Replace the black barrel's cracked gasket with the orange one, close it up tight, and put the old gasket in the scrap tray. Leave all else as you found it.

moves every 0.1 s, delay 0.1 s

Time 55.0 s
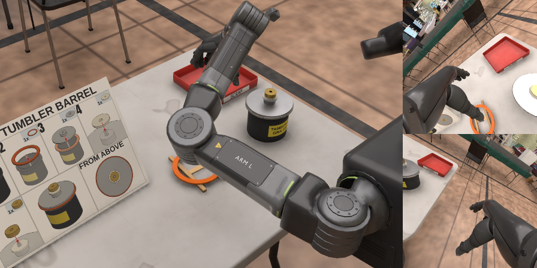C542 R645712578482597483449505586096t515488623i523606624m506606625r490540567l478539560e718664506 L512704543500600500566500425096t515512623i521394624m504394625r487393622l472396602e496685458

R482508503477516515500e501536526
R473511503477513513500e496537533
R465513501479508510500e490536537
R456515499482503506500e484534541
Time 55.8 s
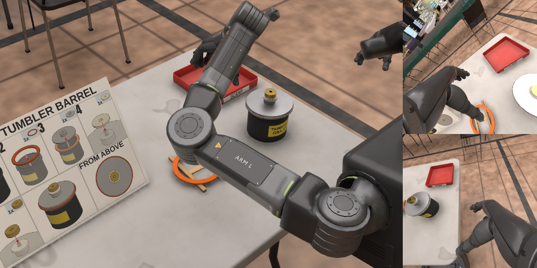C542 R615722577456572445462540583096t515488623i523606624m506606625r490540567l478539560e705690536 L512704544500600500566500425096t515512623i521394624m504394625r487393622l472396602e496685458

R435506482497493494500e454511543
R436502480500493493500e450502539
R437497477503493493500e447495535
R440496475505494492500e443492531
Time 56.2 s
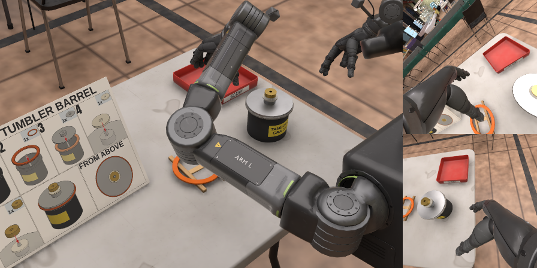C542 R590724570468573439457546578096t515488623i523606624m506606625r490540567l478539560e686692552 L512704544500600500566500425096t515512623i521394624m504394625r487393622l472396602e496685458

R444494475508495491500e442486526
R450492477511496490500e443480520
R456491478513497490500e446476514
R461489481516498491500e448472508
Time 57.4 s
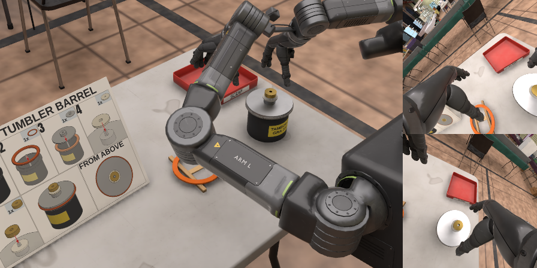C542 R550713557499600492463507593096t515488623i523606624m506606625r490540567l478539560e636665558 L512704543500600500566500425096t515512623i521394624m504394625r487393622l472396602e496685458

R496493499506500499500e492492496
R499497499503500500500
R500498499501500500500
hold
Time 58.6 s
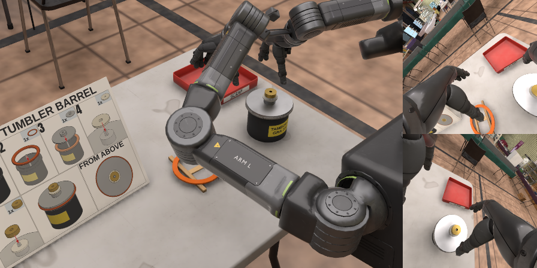C542 R548711557500600500464500593096t515488623i523606624m506606625r490540567l478539560e634662557 L512704543500600500566500425096t515512623i521394624m504394625r487393622l472396602e496685458

R500499499500503500500t500504501i500493501m500496500 L499503499503501501500t500497501i500503501m500504500r500504500l500503502
R500500499500506500500t500509501i500487501m500491500 L498508499506501502500t500491501i500509501m500509500r500510500l500507504
R500501499500511500500t500511501i501486501m500488500 L496515498511503503500t500488501i500511501m500512500r500512500l500509504
R500502499500516500500t500513500i501488500m500488500 L496520498515505505500t500488500i500512500m500512500r500512500l501509504
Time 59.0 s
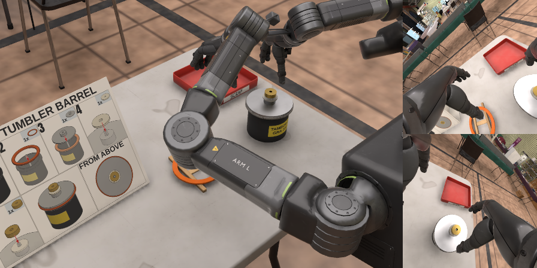C542 R548712557500600500471500596084t515496624i523593626m506598625r490540567l478539560e632662557 L511708544498600507565507424086t515504625i521403626m504402625r488402622l472402606e494689455

R500502499501522500500t500512500i500489500m500488500 L496524498519508506500t500489500i500511500m500512500r500512500l501508503
R499503498501525500500t500513500i500489500m500488500 L500526498520511507500t500496500i500502500m500501500r500506500
R499503498500526500500t500513500i500490500m500488500e474493490 L505525497520515507500t501481500i500509500m500506500r500505500l500506501
R500504499500527499500t500505500i500495500m500490500e476487487 L511521496519517507500t500496500i500503500r500503500
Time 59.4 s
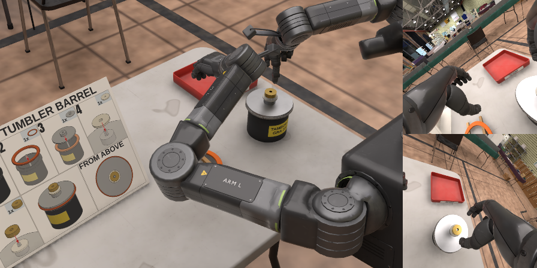C542 R548713557500600500503500600055t515512624i524580626m506583625r490540567l478539560e623661555 L510718544492594534551533421066t515492625i521412626m504410625r488413622l473411609e487703443

R501503499500527500500t500503500i500497500m500495500e476481483 L517518495517519507500t500489500i500506500m500505500
R501504499500527500500t500503500m500497500e477480481 L522516493516520507500t499505500i500500499m500502500
R501503499500527500500t500499500m500499500e478484482 L525515491515522506500i500499500
R500503499500527500500t500506499i500496499m500496499r500501499l501500499e476490483 L528514489514522505500i500499500
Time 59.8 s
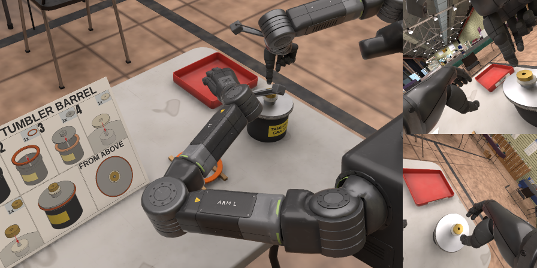C542 R548715557500600500540500592046t515515624i524577626m506577625r490540567l478539560e614653548 L519724543496583556525555420057t515488625i521416625m504415625r488415622l473413609e485714430

R500504499500527500500t500502500i500499500m500499500l501500500e478494485 L531512486514523505500
R501506500500527500500t500506500i500498500m500498500e479501489 L534512483513523504500
R501508500500525500500t500499500i500502500m500501500e481508494 L535511482512523504500
R501512500500524500500m500501500e482513497 L534512483511522503500
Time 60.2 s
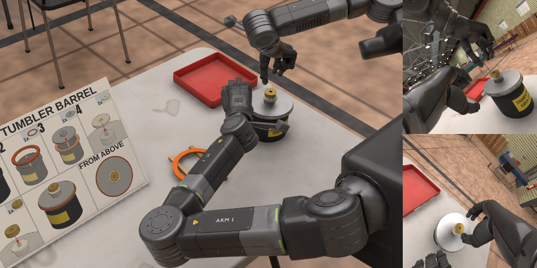C542 R548718557500600500571500571041t515519624i524575625m506575625r490540566l479539559e607653543 L532729537511572569496569428059t515490625i521416625m504416625r488415622l473413609e485721420

R501514500500520500500 L530513490510519502500
R502514500500517500500 L524516496507514502500
R501511500500512500500 L518516504504509501500
R501508500500508500500 L512515508
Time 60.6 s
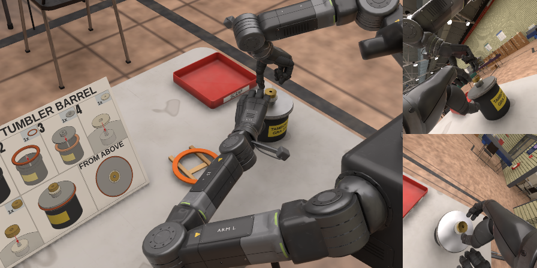C542 R548723557500600500586500552044t515517624i524576625m506576625r490540566l479539559e602658543 L542735535523565573480576438060t515490625i521416625m504416625r488415622l473413609e487727417

L507511508501502500500
L503506506
L502502503
hold
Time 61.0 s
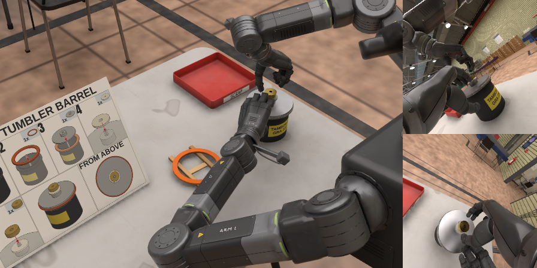C542 R548724557500600500587500549044t515517624i524576625m506576625r490540566l479539559e601659543 L544738538525564573479577439060t515490625i521416625m504416625r488415622l473413609e489730420

hold
L500499500
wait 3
R502499500 L501498499
hold
R502499500
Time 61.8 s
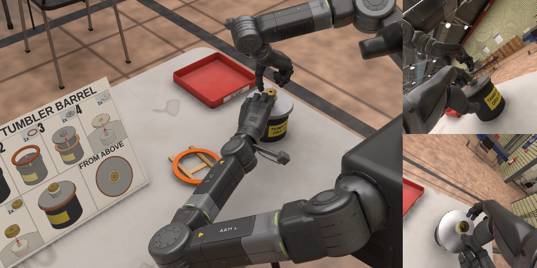C542 R548724557500600500587500549044t515517624i524576625m506576625r490540566l479539559e602659543 L544738538525564573479577439060t515490625i521416625m504416625r488415622l473413609e489730420

hold
hold
L502502500
L503506500
L503510501
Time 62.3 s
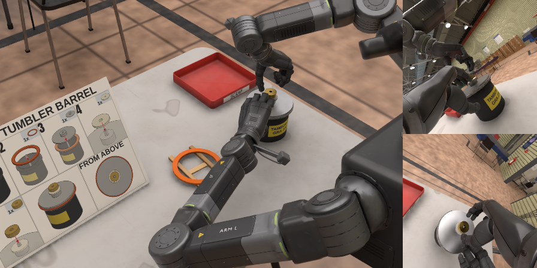C542 R548724557500600500587500549044t515517624i524576625m506576625r490540566l479539559e602659543 L544740538525564573479577439060t515490625i521416625m504416625r488415622l473413609e490731420

L502513501
L502514502
L503513503
L503511504
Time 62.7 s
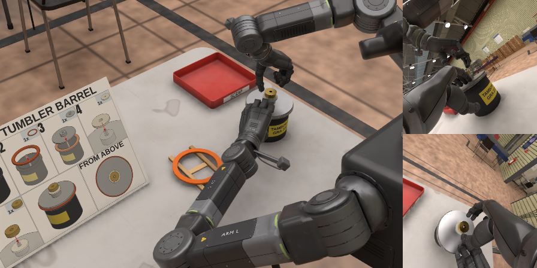C542 R548724557500600500587500549044t515517624i524576625m506576625r490540566l479539559e602659543 L545744539525564573479577440060t515490625i521415625m504415625r488415622l473413609e492735420

L502512504499499500500
L502513504
L501513504i500504500m500505500
Li500506500
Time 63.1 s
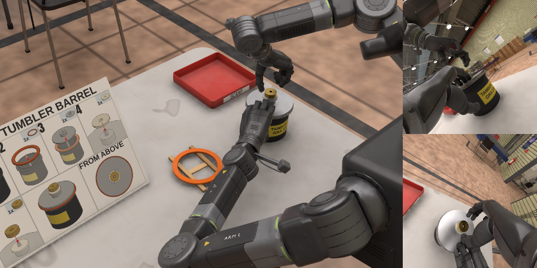C542 R548724557500600500587500549044t515517624i524576625m506576625r490540566l479539559e601659543 L545746539525562574480578441064t515490625i521411625m504411625r488414621l473413609e494738420

Lm500508501
L501511503i500508501m500509501
R501499501 Li500509501m500510501r500503500
Li500510501m500511500
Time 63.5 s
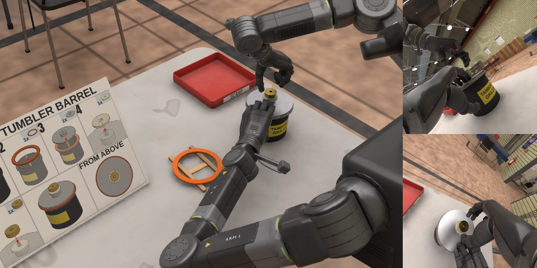C542 R548724557500600500587500549044t515517624i524576625m506576625r490540566l479539559e601659543 L545745540525561575480579442064t515491625i521412625m504411626r487414621l473413609e495739420

L501512503m500511500
L501514504i500510500m500512499
Li500511500m500512499r500503501
Lm500513499
L501515503i500512500m500513499
L501515503m500514499
Li500512500r500502500
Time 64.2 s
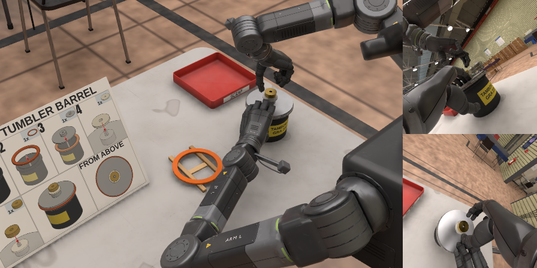C542 R548724557500600500587500549044t515517624i524576625m506576625r490540566l479539559e601659543 L545745540525561575480579443063t515491625i521413625m504412625r487415622l473413609e495740420

R501500501 Li500513500m501515499
R501503501500496500500 L501516503m501515499
R501507502500492500500 L501517504i500513500m501516499
R502511502499490500500 Li500514500
R502514503499491500500 Lm500517498
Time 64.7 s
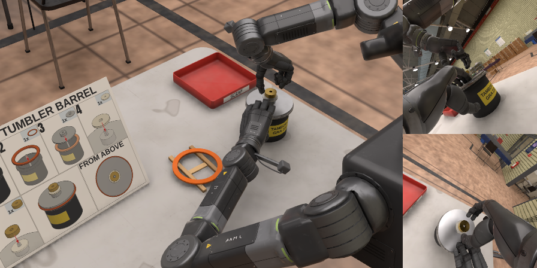C542 R548727557500600500582500557044t515517624i524576625m506576625r490540566l479539559e602660544 L545745540525560576480580443062t515491625i521414625m504413625r487415622l473413609e495740420

R501512502 Lr500502499
R500508501500498500500t500503500i500498500m500498500 Li500514500m500517498
R500504501t500508500i500492500m500492500 Lm501517498
Rt500512500i500489500m500488500 Lm501518498r500501500
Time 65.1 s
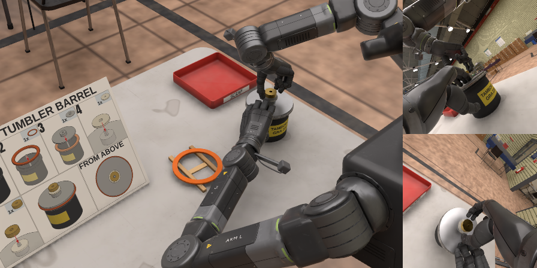C542 R548731557500600500580500560039t515520624i524574625m506573625r490540566l479539559e603661545 L545745540525560576480580443061t515491625i521415625m504414625r487416621l473413609e495740420

Rt500511500i500489500m500488500 Li501514500
Rt500500501i500496500m500495500 Li500515500r500500501
Rt500506498i499498499m500497498 Lm501519498
Rt502521494i498492498m500491496r500500498l500500498
Rt503534487i498485495m499485493r500500497 Li500514499
